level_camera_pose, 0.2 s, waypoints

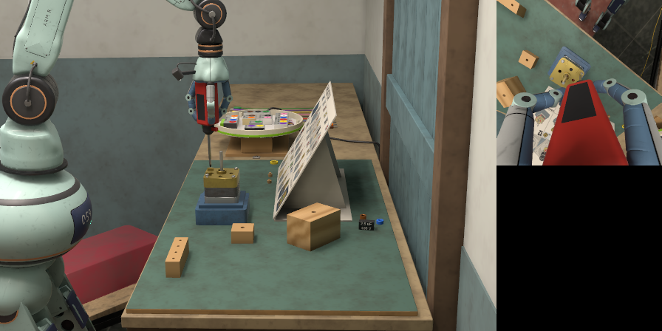R -100 432 1817, -2 100 0, -2 0 100, 38, tips 0 -27 144, 34 11 146, -10 16 144. Base. Camera 693, -1 29 96, 100 2 0
R475608704498600500498500600038t500500500i500500500m500500500 B500500500

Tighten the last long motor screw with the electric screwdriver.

R475607704498600500499499600024t500538475i443478455m532469460 B500501500
